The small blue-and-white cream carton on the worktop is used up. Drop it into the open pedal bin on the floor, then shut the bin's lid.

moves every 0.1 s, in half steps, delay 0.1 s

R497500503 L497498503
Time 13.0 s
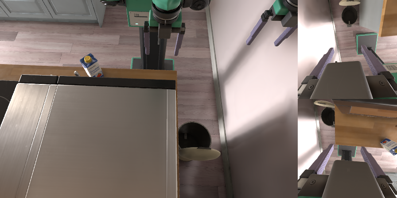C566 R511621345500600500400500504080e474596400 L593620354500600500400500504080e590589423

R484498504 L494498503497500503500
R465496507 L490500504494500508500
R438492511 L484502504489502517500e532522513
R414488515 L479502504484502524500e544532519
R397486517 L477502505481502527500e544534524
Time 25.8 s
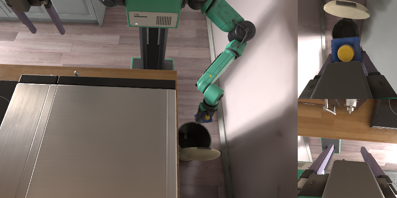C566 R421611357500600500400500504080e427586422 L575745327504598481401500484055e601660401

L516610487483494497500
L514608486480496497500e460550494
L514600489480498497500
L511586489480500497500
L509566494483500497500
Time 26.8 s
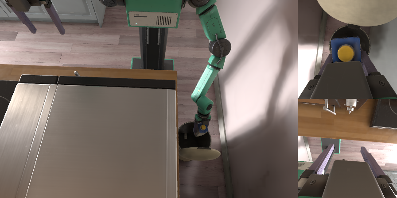C566 R421611357500600500400500504080e427586422 L580781322509592461402500479055e586678401

hold
R500506503e501508496 L499506501e499506499
R500518503e501520496 L499518501e499520499
R500532503e501534496 L499530501e500534500
R500544503e499542499 L500542500e496542499
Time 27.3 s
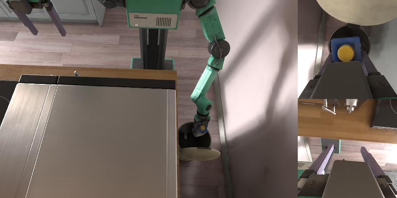C566 R421615357500600500400500504080e427590422 L580785322508592461402500479055e585682401

R500554503e494546503 L501552501e489550497
R500552503e496546501 L500550500e489550497
R500544503e500544497 L499544501e497546500
R501542501e500544497 L500542503e499544499
R501538501e501542496 L501538501e500542500
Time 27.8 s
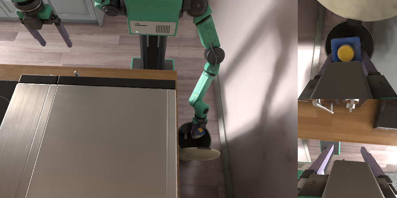C566 R421628357500600500400500504080e426602423 L580799322509592461402500479055e584695401

R500538503e503542497 L500536500e500540500
R500540503e501542499 L499540501e499542499
R500542503e501542499 L499542501e499544499
R500540503e501544496 L499538501e500542500
R500540503e500542497 L501538501e500542500
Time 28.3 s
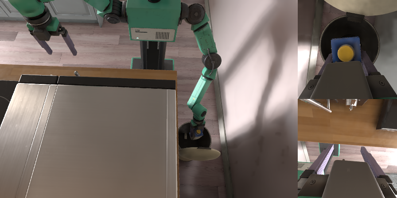C566 R421639357500600500400500504080e426613423 L580810322508592461402500479055e584706401

R500538503e501542496 L501538501e500540500
R500532503e507540493 L499530501e508536500
R501518501e510530490 L500516500e513524502
hold
hold
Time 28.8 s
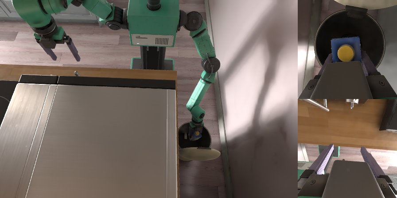C566 R421646357500600500400500504080e428621422 L580816322509592461402500479055e586713401

hold
hold
hold
R500500503 L500500503500500500525
hold
hold
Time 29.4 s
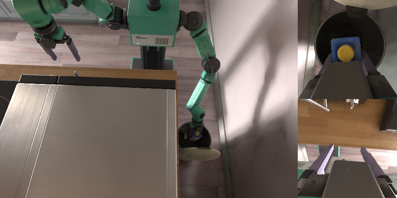C566 R421646357500600500400500504080e427621422 L580816322508592461402500479055e586713401

hold
hold
hold
hold
hold
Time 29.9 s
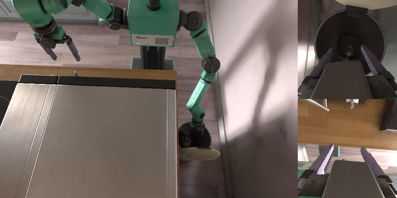C566 R421646357500600500400500504080e427621422 L580816322509592461402500479080e586713401

hold
L499498501
L496498501
hold
hold
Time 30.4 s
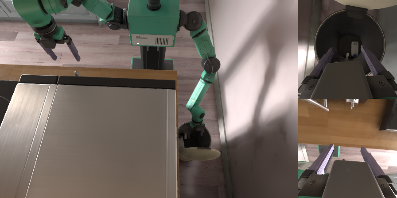C566 R421646357500600500400500504080e427621422 L580816322509592461402500479080e586713401

hold
hold
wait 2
L499478499497500500460
L499454496497502500460
L500428492496502499460
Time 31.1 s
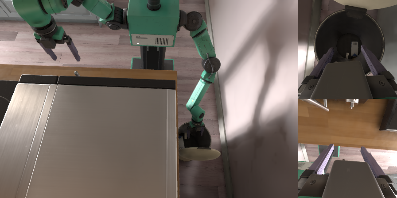C566 R421646357500600500400500504080e427621422 L580814322508591460402500479075e589711402

L499408487494504500460
L499394484493504499460
L499390484493504499500e545446509
L497388486494504500500
L497386486494504500500
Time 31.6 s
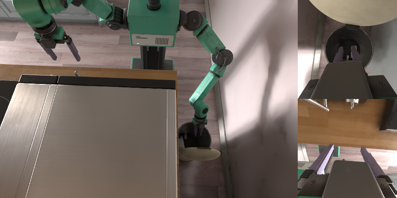C566 R421646357500600500400500504080e427621422 L579788318508589455402500483000e602698405

L497386483493504499500
L499386482493504499500
L497388477493504499500
L496394470494504500500
L495412452494504500500
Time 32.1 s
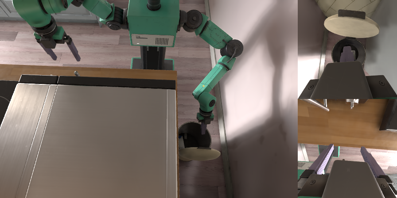C566 R421646357500600500400500504080e427621422 L579759313507586449401500486000e607689407

L494434433494502500500e476488459
L492458418494502500500
L492476415496502499500
L494498425496502499500
L495520441
